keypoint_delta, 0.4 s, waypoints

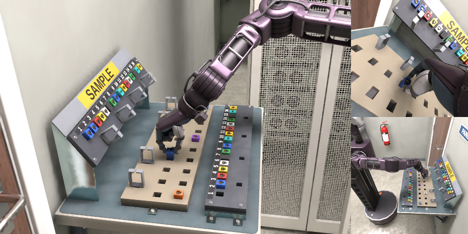R -38 550 853, 0 100 -1, -98 0 20, 7, tips 13 25 105, 13 53 105, 5 37 58, -8 33 52, -17 33 47. Base. Camera 597, -2 47 88, 100 5 0

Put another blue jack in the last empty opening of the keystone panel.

R529472460493500501507500499t501511497i501490497m500500497r500500498l500501497 B500500500
